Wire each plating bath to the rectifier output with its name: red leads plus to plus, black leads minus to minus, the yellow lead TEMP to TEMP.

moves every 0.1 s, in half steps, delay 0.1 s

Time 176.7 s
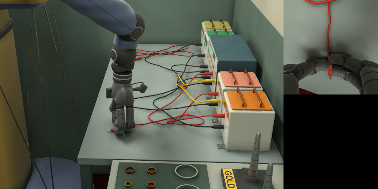C526 R482680540494600498536500407001t500486656i515505658m485512659e424526487

Rt500519488i500484491
Rm500482490
R495496503
R497464505500504500500e471510493
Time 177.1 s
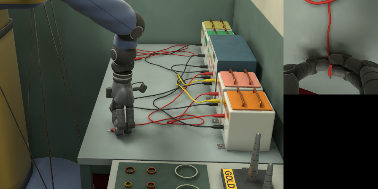C526 R482680541494600498536500407000t500486657i515505658m485512660e423526486

R503428505500512500500t500520487i500482490
R510404516500532500500t500519488i500484490
R521400536500552500500t500521486i500482488m500481489
R530422554499566502500
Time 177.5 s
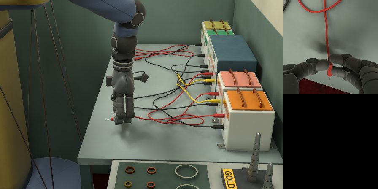C526 R484665543494600499520501402000t500486658i515505660m485512660e417524484

R539450564499576502500
R542470570499580502500i500481488e558496516
R540480568498580500500e558494518
R538484569500582500500e552498518
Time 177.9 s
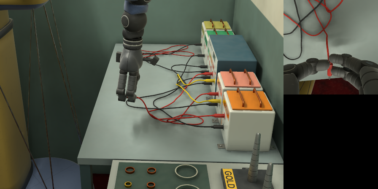C526 R492655556494600502465500406000t500486658i515505660m485511660e429523488

R538486569500582500500e552502520
R538490569500582500500e553506522
R540492568500582498500e551506522
R538494569500582498500
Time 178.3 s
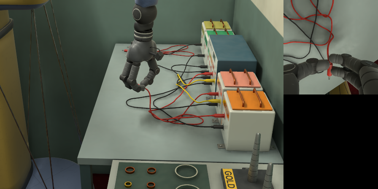C526 R501653571496600506417500444000t500486658i515505660m485511660e441523493

R538494569500582500500
R538494569500582500500
R538496569500582498500
R539498571500582498500e559512537
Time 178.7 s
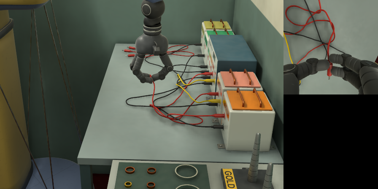C526 R510653585500600507400500501000t500486658i515505660m485511660e454526500

R541498570500580500500e564504541
R538496569500578500500e565498545
R538498567500578498500e561504546
R540498566500580498500
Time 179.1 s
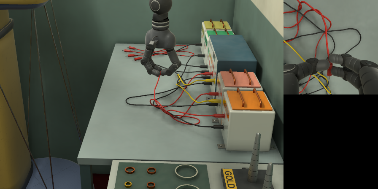C526 R519653600503600505418499557000t500486658i515505660m485511660e469527510

R542498566500582498500
R542500568500582500500
R547500573500580498500e566516566
R556502581500572498500
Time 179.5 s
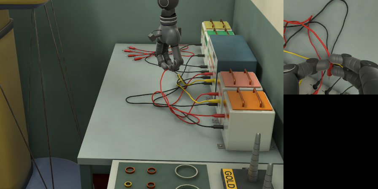C526 R528653614505600503465499594000t500486658i515505660m485511660e483530523

R567504586500564498500
R577514577500546500500
R586524561500524500500
R575524535500510498500e537516557
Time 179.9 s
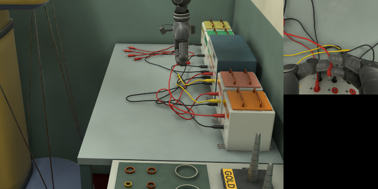C526 R542655629506600500503500600000t500486658i515505660m485511660e494534537

R556520510e521508534
R531512498
hold
Rt500521486i500482488
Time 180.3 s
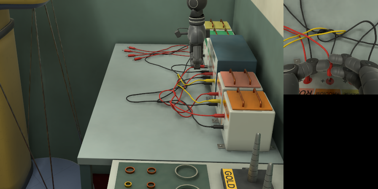C526 R555661633506600499508500600000t500486658i515505660m485511660e500536546

Rt500518489i500485491m500485492
R499498504t500516491i500487492m500486493
R503500503500496502500t500516490
R505502505501492504500i500486491
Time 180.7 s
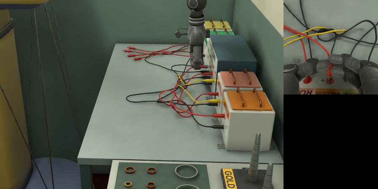C526 R555661633506600500507500600000t500486659i515505661m485511660e500536546

R507502504501492504500
R507502502
R508502500
R509502502
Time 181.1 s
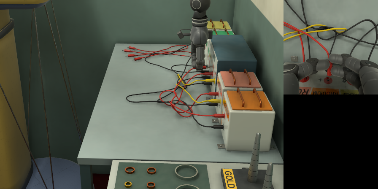C526 R557662633504600500503499600000t500486659i515505661m485511660e501537547

R509502502
R509500502
R509496502
R511496501t500519488i500484489m500484491
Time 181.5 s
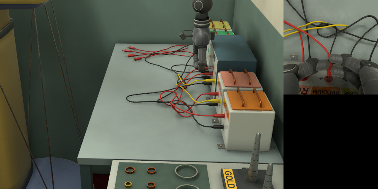C526 R558662633504600500503499600000t500486659i515505661m485511660e501537548

R515496502t500522485i500481487m500482489
R515496502t500523484m500481488
R517494502
R519492501
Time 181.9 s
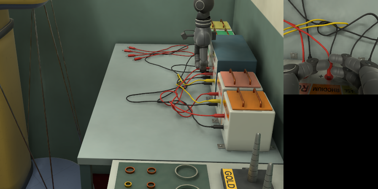C526 R560662633504600500503499600000t500486659i515505661m485511660e501537549

R523492502
R519494501
hold
hold
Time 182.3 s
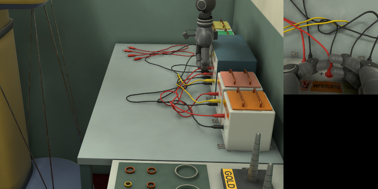C526 R561662633504600500503499600000t500486659i515505661m485511661e502537549

R509494504t500522484m500481488
R501494504t500515490i500490492m500488492
Rt500502497i500505497m500500497
R501494504t500493500i500514499m500508499
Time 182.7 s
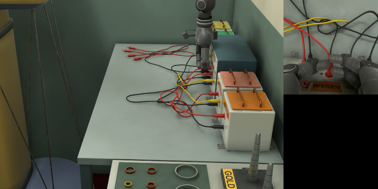C526 R561662633504600500503499600000t500486659i515505661m485511661e502537549

Rt500491501i500515500m500510500
R497490503t500491501i500513501m500510501
R482472502t500496501i500506501m500504501
R464452503t500500499i500501500
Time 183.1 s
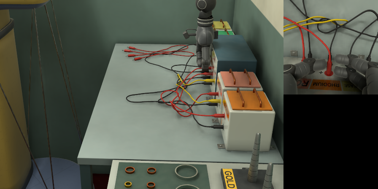C526 R561660633504600500503499600021t500478659i515520660m485521660e501536548

R430450509498496500500t500501500e487474474
R404458518498490500500e487470474
R400474538500466500500e501456496
R412488551500440500500e512460515
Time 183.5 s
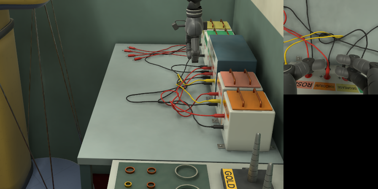C526 R545651636505600500497500600020t500478659i515520660m485520660e499528544

R429498553499424502500e513480517
R442502548500418502500e510492516
R451502541500416502500e510492516
R452500539500416502500e510496516
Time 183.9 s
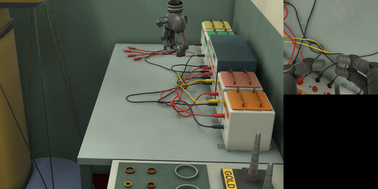C526 R531651646505600503444500583020t500478659i515520660m485520660e502524548

R457496542500416502500e514490523
R455500542500414500500e512502522
R458500544502414500500e511512518
R458500544502416501500
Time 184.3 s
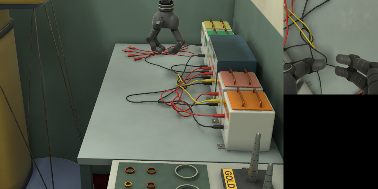C526 R522651654502600505406501533020t500478659i515520660m485520660e506523554

R455502542500416502500
R459496543500416500500
R457504544500416500500
R459502543500416502500
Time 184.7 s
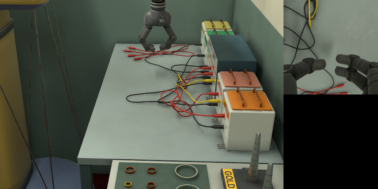C526 R513652663499600505404500471020t500478659i515520660m485520660e510523562

R459502543500416502500
R458502546500416502500
R458504546500416502500
R460504545500416502500
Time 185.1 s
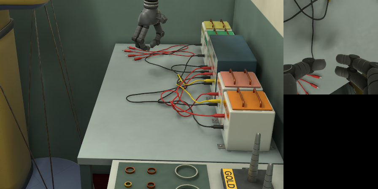C526 R505653672496600504434500425020t500478659i515520660m485520660e514523571

R460504545500416500500e524474570
R460504545502414500500e521472575
R461506549500416502500e519486576
R462514553500418502500e517498582
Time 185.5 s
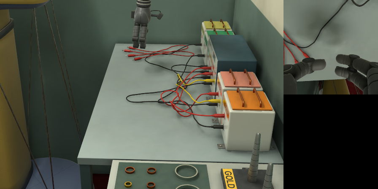C526 R497654681494600501492500400020t500478659i515520660m485520660e519518587

R465522565500422500500
R467534572500430500500
R479540571500454500500
R492538558500478500500
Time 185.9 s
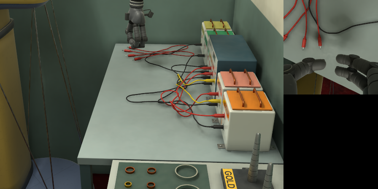C526 R489660694494600497548500412020t500478659i515520660m485520660e522520609

R498522532
R499506511
hold
R498498500
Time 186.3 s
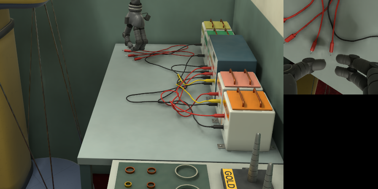C526 R488665702494600496556500417020t500478659i515520660m485520660e523524618

R499498502500500500500
R499498502
R506508509505502497500
R523528519512504491500
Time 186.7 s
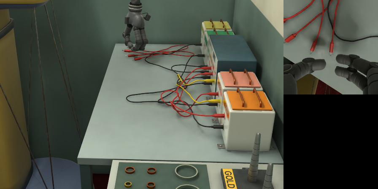C526 R489665702495600497556500417020t500478659i515520660m485520660e522525617

R530544521517506485500
R525554518521506484500
R516550513517504487500
R506540507508502492500
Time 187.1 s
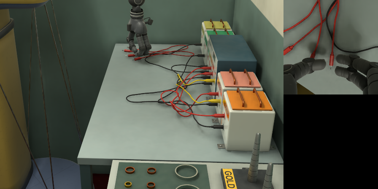C526 R495676706504600509553505415020t500478659i515520660m485520660e521535610

R499524504
hold
R497508503t500504500i500495500m500496500
hold
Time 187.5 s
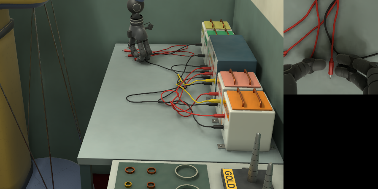C526 R495679706506599511553507415019t500479658i515520660m485520659e521537609

Rt500504500i500495500
Rt500503501i500495500m500496501
Rt500503501i500495500
Rt500503501m500497502
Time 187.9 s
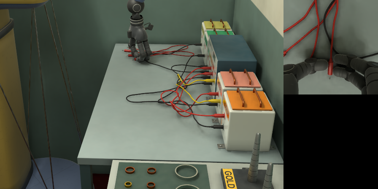C526 R495679706506599511553507415010t500483658i515515660m485515658e521537609

Rt500499500i500496501m500502502
Ri500495501
Ri500495500
Ri500498500
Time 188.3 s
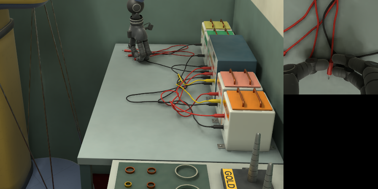C526 R495679706506599510553506415006t500484659i515511660m485514658e521537610

Rt500504499i500499499m500499501
Ri500499499
hold
Rt500503499m500499501
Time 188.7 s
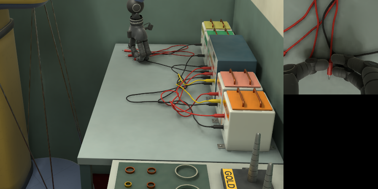C526 R495679706506599510553505415005t500485658i515510660m485514658e521537610

hold
hold
R499498502
R499494502
R499492502500500500500
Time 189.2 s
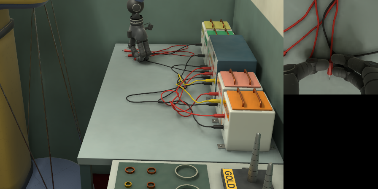C526 R496679706506599510553506415004t500485658i515510660m485514659e521537610

R499492502
Rt500503498i500497499m500497499
R496494501t500504498
R498494500i500496498
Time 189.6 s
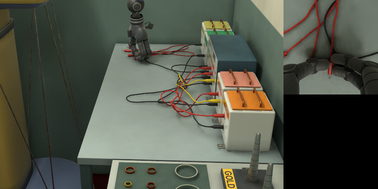C526 R496678706506599511553506415004t500486658i515510660m485514660e521536610

R499492502t500504498i500495498m500496499
R499490502t500505497m500496498
R499482502i500494497e502484500
R500462502500504500500t500506497m500495498e502470500
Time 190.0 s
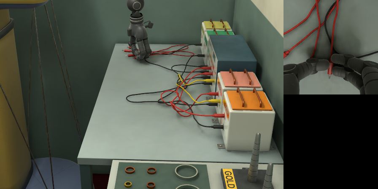C526 R495676706506599511553506415003t500486658i515510660m485513660e521534610

R500442502498512500500
R502430501499540502500t500507496i500493496m500495497
R511430501497566503500
R520446499497582503500t500508496i500492496m500494497
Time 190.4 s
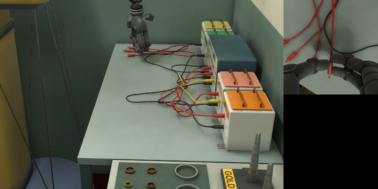C526 R496666706507599509541506409003t500486658i515510660m485513660e522528610

R527462499497586505500
R532474498497586505500t500509495m500493497e500500498
R536482495497586505500t500510494i500491495e499504496
R538488495499588504500e498510486
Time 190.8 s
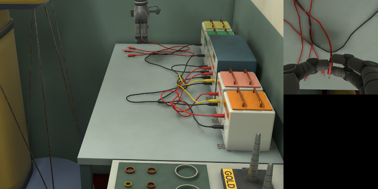C526 R502657705507600503480505402002t500486658i515510661m485512659e522525609

R538490496501588504500t500511494i500490495m500492496
R538492496501586504500
R538494495503586503500t500512493i500489494m500491495e497514478
R538496495502586501500e500484492
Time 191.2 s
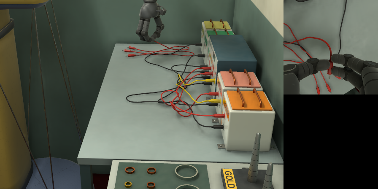C526 R511655704503600500420503441002t500487659i515510661m485512660e521529605

R540494494502586501500e499486490
R538496496504586501500t500513492i500488493m500490495e496512476
R537500493504588501500e494530467
R538500495504586499500t500514491i500487492m500489494e494532475
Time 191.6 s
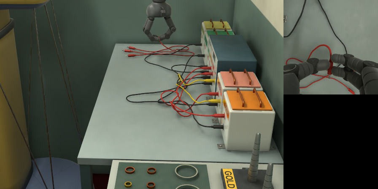C526 R520655702502600501400502501002t500487659i515510661m485512660e521529601

R538498495503586497500e494528477
R538500496505586497500t500515491i500486492m500488494e494526477
R538500496505586497500e499494488
R538498496503586495500t500516489i500485491m500487493e501486496
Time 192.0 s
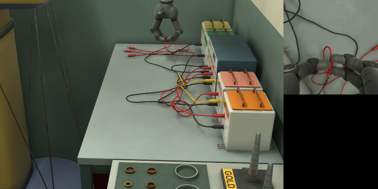C526 R529655701504600503421501561002t500487659i515510661m485512660e520532597

R540498496503586495500e499504496
R540506496503586495500t500517488i500484490m500486492e499514502
R552506493503584495500e503490512
R571514494501568496500e503498522
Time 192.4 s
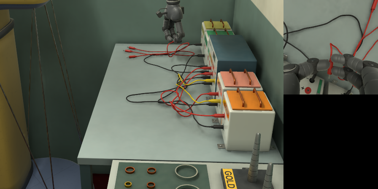C526 R538656699508600502474500597002t500487659i515510661m485512660e520531598

R585524495501546496500t500518488i500483490m500485492e502518522
R576526497501524498500e501524518
R557524498500508498500t500519487i500482489m500484491e500520515
R529512499e500512508
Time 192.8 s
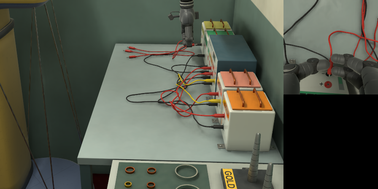C526 R555661698509600500504500600002t500487659i515509661m485512660e521535603

Rt500521485m500483490e500502502
R497498503
Ri500481488
hold
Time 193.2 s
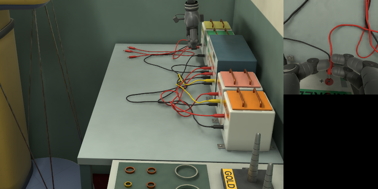C526 R558662698510600499503500600001t500487659i515509661m485512660e521535603

Rt500522484i500480487m500482489
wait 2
Rt500523483i500479487m500481489
hold
R500498502
R506498500502496500500
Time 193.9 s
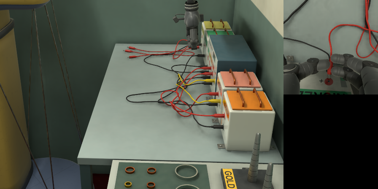C526 R558662698510600499503500600001t500487659i515509661m485512660e521535603

R508498500502494500500
R508500500
R509502502
R509504502
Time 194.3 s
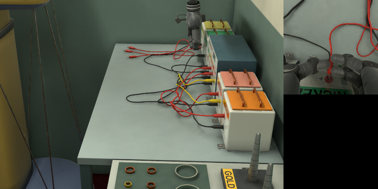C526 R560663697510599501501499600001t500487659i515509661m485512660e521535603

R509502502
R509498502
R508494500
R510492499
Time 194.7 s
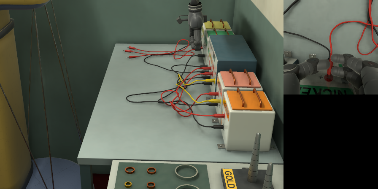C526 R562663697510600501501499600001t500487659i515509662m485512660e521535603

R513490501
R515490500
R518490499
R520490499
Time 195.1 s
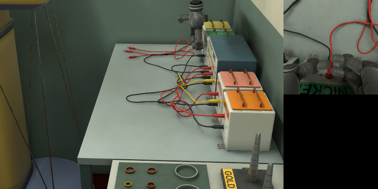C526 R562662697509600501501499600001t500487660i515509661m485511661e521535603

R524488498
R525490500
R523492500
hold
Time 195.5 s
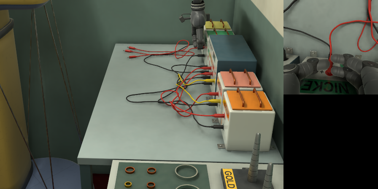C526 R564661697509600500501499600002t500486660i515509661m485512661e521535604

hold
R506494500t500522484i500481488m500483489
R500494500t500511491i500492493m500492493
Rt500498497i500505498m500503498
Rt500493499i500510499m500507499
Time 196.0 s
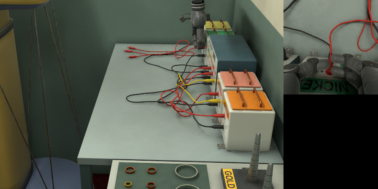C526 R564661697509600501501499600002t500486660i515510661m485512661e521534603

Rt500492500i500511500m500508500
R497494503i500509500m500508500
R493496504499502502500t500498500i500503500m500506500
R491500504500502506500
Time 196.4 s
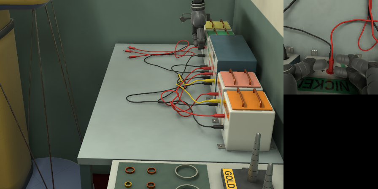C526 R564661697510600500501499600019t500479659i515520660m485520660e521534603

R489502505501502510500i500499500m500499500
R488502503501502510500i500499500
hold
Rm500498500
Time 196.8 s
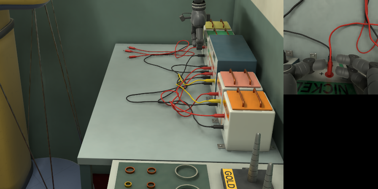C526 R562662697503600501502499600018t500479658i515520660m485520660e521535604

hold
Rt500504500i500495500m500495500
hold
Rt500504500i500495500m500495500
Rt500504500i500495500m500495500
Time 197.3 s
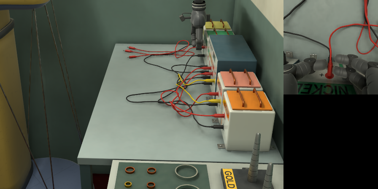C526 R562662697503600501502499600011t500482658i515516660m485516660e521535604

Ri500495500m500495500
Rt500500501i500495500m500495500
Rt500498500i500495500m500501500
Rt500503498i500498499m500497498
